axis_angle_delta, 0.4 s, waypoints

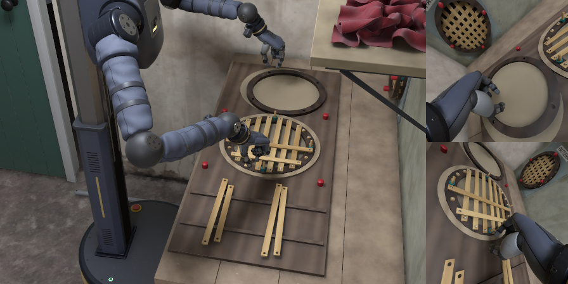R 448 -155 89, 13 -8 -99, 56 83 0, 11, tips 15 28 125, 15 65 126, 7 44 74, -10 40 65, -22 40 59. L 468 362 124, 0 0 -100, -100 6 0, 12, tips 15 -28 124, 15 -66 126, 6 -44 74, -10 -40 66, -21 -39 60. Base. Camera 541 -1525 1285, -12 76 -63, 99 15 -1

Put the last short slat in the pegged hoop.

right position: -2.7 -7.3 -1.0; rotation: 0.00 0.00 -1.00 25.5; thumb: 0.0 0.1 0.0; index: 0.0 0.0 0.0; middle: 0.0 0.0 0.0; ring: 0.0 0.0 0.0; little: 0.0 0.0 0.0
left position: 0.0 0.0 0.0; gripper: 1.2; thumb: 0.0 0.0 0.0; index: 0.0 0.0 0.0; middle: 0.0 0.0 0.0; ring: 0.0 0.0 -0.1; little: 0.1 0.0 -0.1
base: 0.0 0.0 0.0
